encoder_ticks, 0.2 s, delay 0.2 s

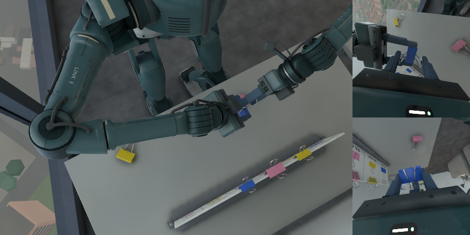R joints 106 43 -108 121 -64 36 154, 376 -2 185, -1 71 -71, -100 0 1, 50. L joints 101 48 -98 122 -66 44 -116, 374 21 205, 0 -71 -71, 1 71 -71, 55. Torso joints 334. Base. Camera 495 -271 1003, -21 12 -97, 47 88 1
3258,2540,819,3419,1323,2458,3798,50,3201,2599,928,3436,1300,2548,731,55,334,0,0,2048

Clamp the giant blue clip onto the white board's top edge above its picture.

3259,2539,819,3419,1323,2458,3797,41,3201,2599,928,3437,1298,2546,732,44,334,0,0,2048
